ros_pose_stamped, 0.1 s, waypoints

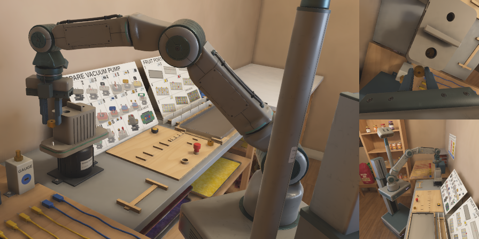R 428 510 207, 0 0 -100, -44 -90 0, 25. Base. Camera -482 594 563, 82 -44 -35, -44 -89 9
pose: {position: {x: 0.4276, y: 0.5097, z: 0.2066}, orientation: {x: -0.975, y: 0.224, z: 0.001, w: 0.001}}
gripper: {position: 0.0245}
base: {forward: 0.0000, left: 0.0000, turn_left: 0.000}

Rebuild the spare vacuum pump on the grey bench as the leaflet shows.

pose: {position: {x: 0.4275, y: 0.5092, z: 0.1764}, orientation: {x: -0.977, y: 0.211, z: -0.001, w: -0.001}}
gripper: {position: 0.0000}
base: {forward: 0.0001, left: 0.0001, turn_left: 0.000}
